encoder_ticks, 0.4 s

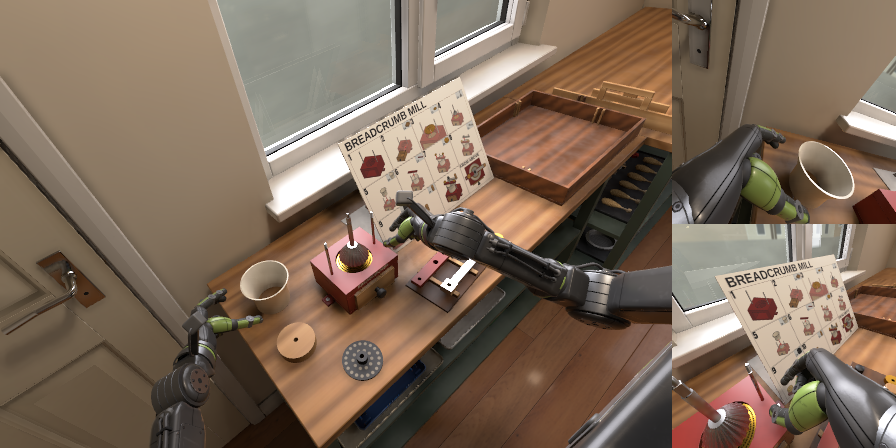R joints 28 14 -37 114 -12 -92 103, 544 -97 113, 53 40 -75, 59 -81 -1, 18, tips 15 24 124, 15 70 125, 6 43 74, -10 40 66, -21 39 60. L joints 32 49 -38 83 77 -24 45, 615 254 73, 31 -79 -53, -93 -36 -1, 96, tips 15 8 124, 24 -102 125, 6 -102 125, -10 -40 66, -22 -39 60. Torso joints 425. Base. Camera 109 237 682, 66 -31 -69, -54 -83 -13
2367,2206,1624,3344,1911,997,3223,18,15,24,124,15,70,125,6,43,74,-10,40,66,-21,39,60,2412,2603,1619,2989,2929,1776,2565,96,15,8,124,24,-102,125,6,-102,125,-10,-40,66,-22,-39,60,425,0,0,2048

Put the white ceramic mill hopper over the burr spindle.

2367,2206,1624,3344,1911,997,3223,18,15,23,124,15,70,125,6,43,74,-10,40,66,-21,39,59,2414,2592,1616,2984,2915,1778,2573,96,15,8,124,24,-102,125,6,-102,125,-10,-40,65,-21,-39,60,425,0,0,2048
